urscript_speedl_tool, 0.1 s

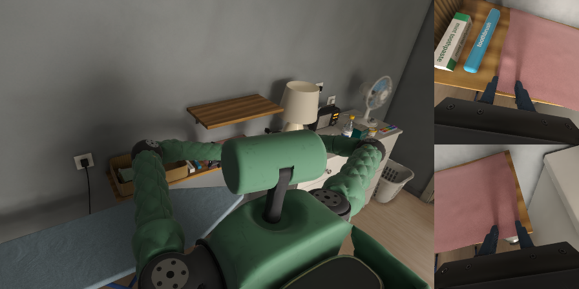R 309 958 1473, -31 79 53, 87 0 50, 36. L 15 958 1309, -31 79 53, 86 0 50, 36. Base. Camera 975, 2 53 85, 100 -4 0

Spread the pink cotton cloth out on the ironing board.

speedl(in_tool([-0.002, -0.014, 0.005, 0.00, 0.00, 0.00]), a=5) # right
rq_move(187) # right
speedl(in_tool([-0.002, 0.016, 0.002, 0.01, -0.02, 0.01]), a=5) # left
rq_move(187) # left
set_base([0.000, 0.000, 0.00])
